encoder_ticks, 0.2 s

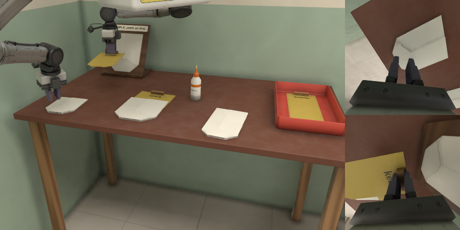R joints 50 31 -70 88 56 -87 11, 527 -159 156, 1 0 -100, 66 -75 1, 13. L joints 35 45 -79 109 33 -70 66, 391 206 65, 21 -1 -98, -5 -100 -1, 20. Torso joints 511. Base. Camera -744 636 516, 66 -62 -43, -69 -73 0
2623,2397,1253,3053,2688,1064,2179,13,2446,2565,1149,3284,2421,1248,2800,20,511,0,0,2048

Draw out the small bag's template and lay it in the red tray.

2627,2443,1264,3116,2712,1039,2162,0,2446,2566,1149,3285,2421,1248,2800,20,511,0,0,2048
